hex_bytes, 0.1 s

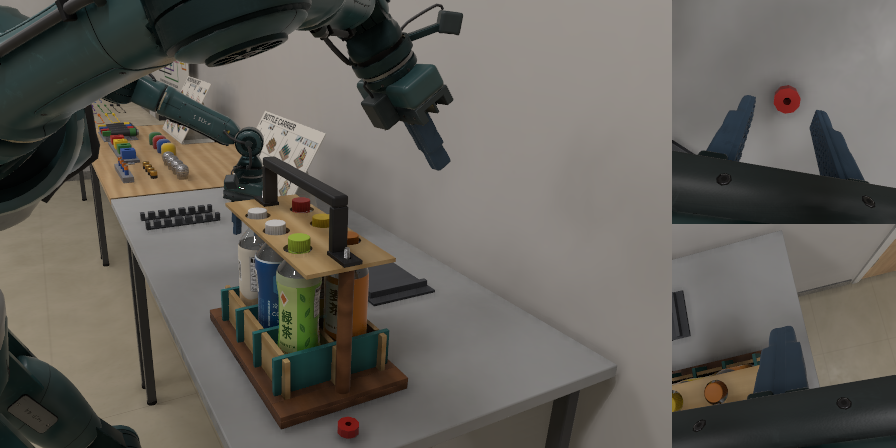R 127 148 671, 53 82 21, 43 -5 -90, 0. L -194 454 1219, -4 100 -7, -86 0 51, 50. Base. Camera 1262, 1 33 94, 100 -2 0

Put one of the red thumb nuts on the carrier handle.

800800800800800800FF77F280485F7F67FC8028A9800800800
